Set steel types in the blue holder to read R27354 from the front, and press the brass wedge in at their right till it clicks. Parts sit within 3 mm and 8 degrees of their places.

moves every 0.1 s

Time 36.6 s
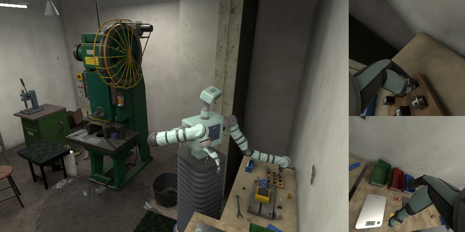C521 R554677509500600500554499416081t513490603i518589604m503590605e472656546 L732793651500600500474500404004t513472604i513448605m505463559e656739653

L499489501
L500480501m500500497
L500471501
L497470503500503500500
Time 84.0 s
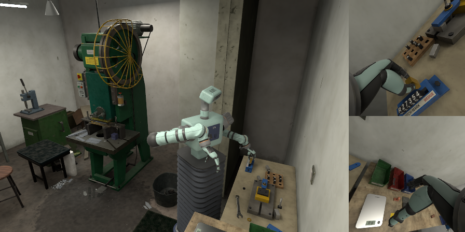C521 R553677509501600499554499416081t513490603i518589604m503590605e472656546 L677778683500600500410500543005t513472604i514449605m506462553e598723735

L498513507
hold
L500501500
hold
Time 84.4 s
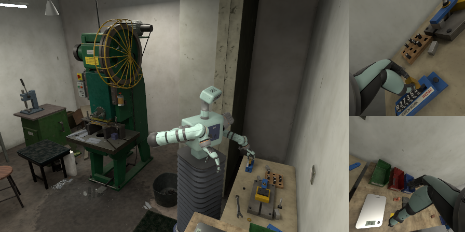C521 R553677509501600499554499416081t513490603i518589604m503590605e472656546 L676780685500600500410500544005t513472604i514449605m506462553e597722736

L500501500
hold
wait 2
Lt503488496
hold
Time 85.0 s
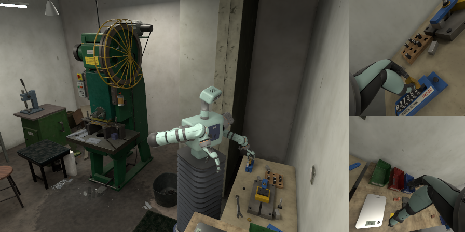C521 R553677509501600499554499416081t513490603i518589604m503590605e472656546 L676780685500600500410500544005t514473604i514449605m506462553e597722736

hold
hold
hold
hold
L501501499
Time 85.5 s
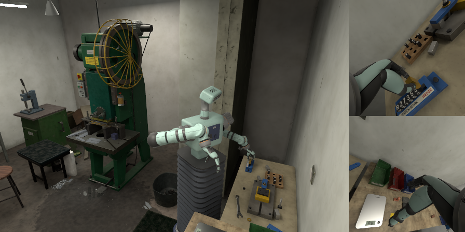C521 R553677509501600499554499416081t513490603i518589604m503590605e472656546 L676780684500600500410500544005t514473604i514449605m506462553e597722736

hold
L500501500
hold
L500502500
L500506500501501499500
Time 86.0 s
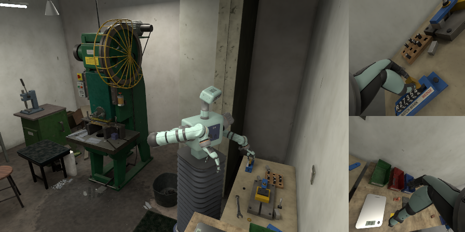C521 R553677509501600499554499416081t513490603i518589604m503590605e472656546 L677781684500600500410500544005t514473604i514449605m506462553e597722736

L500511500501502499500
L500515500501503499500
L500517500501503498500
L500516501
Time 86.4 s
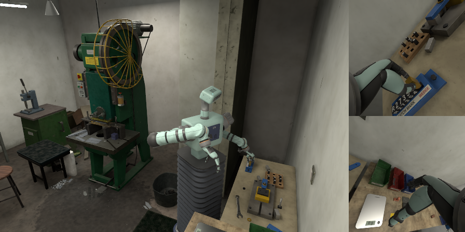C521 R553677509501600499554499416081t513490603i518589604m503590605e472656546 L677787685502600502412501548005t514472604i514449605m506462553e597724734

L499514500
L500512500t500488497
L501510500
hold
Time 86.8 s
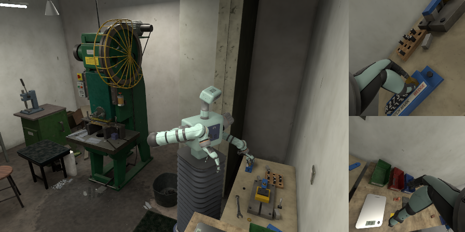C521 R553677509501600499554499416081t513490603i518589604m503590605e472656546 L676792685502600501412501548005t514473604i514449605m506462553e597725733

L500502500
hold
hold
L501502500t501491497i501509497
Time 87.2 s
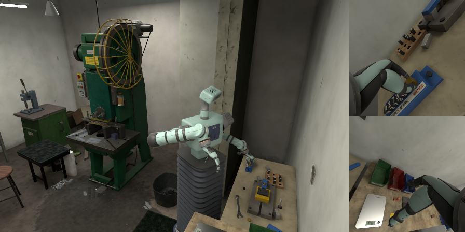C521 R553677509501600499554499416081t513490603i518589604m503590605e472656546 L676792685503600502412501548005t514473604i514449605m506462553e597726733

Lt500497499i500503499
Lt500501500i500499500
Lt500501500i500499500
Lt500502500i500498500
Lt500502500i500498500
Lt500506500i500494500m500500501
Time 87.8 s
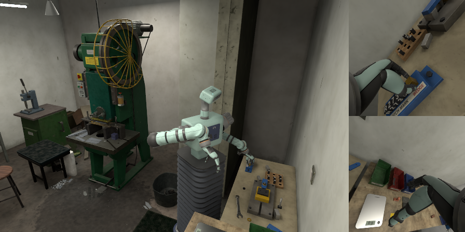C521 R553677509501600499554499416081t513490603i518589604m503590605e472656546 L676792685503600502412501548009t514476605i514447605m506462553e597726733

Lm500501505
Lt499504500i499496500
Lm500500505
L500500500m500500505
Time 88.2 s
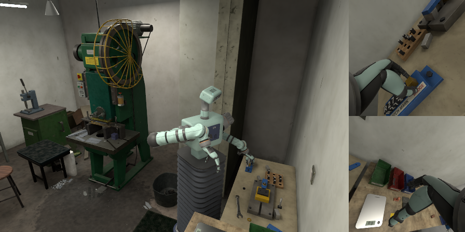C521 R553677509501600499554499416081t513490603i518589604m503590605e472656546 L676792685503600502412501548016t513481605i513442605m506463558e597726733

L500494500
L500487500
L498481502501500501500
L495480505502500503500m499500501
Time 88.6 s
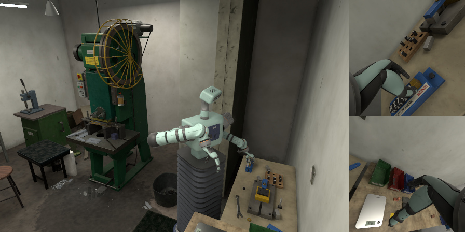C521 R553677509501600499554499416081t513490603i518589604m503590605e472656546 L676786685502600502412501548016t513481605i513441605m506463561e597723735

L487486512503500508500
L480494517504500512500
L482498516504500511500
L487499511503500508500
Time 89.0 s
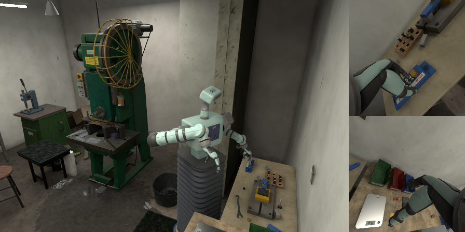C521 R553677509501600499554499416081t513490603i518589604m503590605e472656546 L668782691488599508413486547016t513481605i513441605m505463562e598714741

L494500506
hold
hold
hold
Lt503498500i500497500m500500501
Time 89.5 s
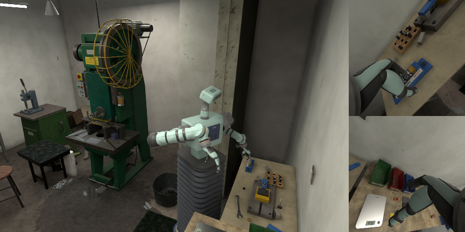C521 R553677509501600499554499416081t513490603i518589604m503590605e472656546 L667781693485598509414482547016t513481605i513441605m505463562e598712742

Lt523488498i500482499m500499515
Lt539471488i503459492m498478538
Lt540456474i505449481m498434537
Lt519448464i507461481m499416512
